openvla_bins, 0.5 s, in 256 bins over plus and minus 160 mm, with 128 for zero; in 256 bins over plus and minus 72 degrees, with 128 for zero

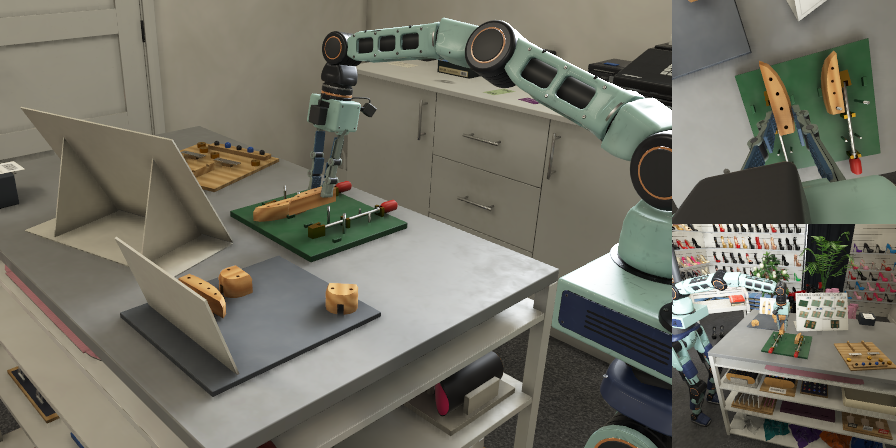R -30 -83 1495, -17 95 27, -65 -31 70, 30. Base. Camera 638, 1 -92 -40

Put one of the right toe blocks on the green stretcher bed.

129 136 132 128 129 129 38 128 128 128
